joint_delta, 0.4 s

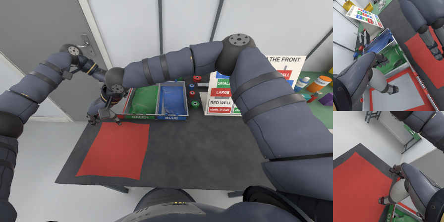R joints 104 2 -103 93 98 -40 8, 424 192 112, 0 0 -100, 13 99 0, 78, tips 15 0 125, 21 93 125, 4 93 125, -13 94 122, -28 95 107. L joints 78 37 -65 68 109 -88 -67, 593 183 112, 0 0 -100, 13 99 0, 78, tips 15 0 125, 21 -93 125, 4 -93 126, -13 -94 122, -28 -95 107. Torso joints 638. Base. Head -8 50. Camera 128 -10 505, 64 -9 -77, -14 -99 0

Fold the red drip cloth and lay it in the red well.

R514498492531473511553501t500501500i500500500m500500500r500500500l499499500 L488522505552502508522499t500500500i500500500m500500500r500500500l500501500 B500500500
